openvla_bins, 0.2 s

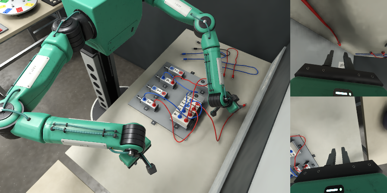R -31 242 736, 2 57 82, -69 61 -40, 20. L 514 40 1054, 78 11 61, -31 -78 54, 33. Base. Camera 956, -1 -57 -82

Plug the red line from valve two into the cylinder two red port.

128 128 128 128 128 128 45 143 128 138 128 128 128 77 128 128 128
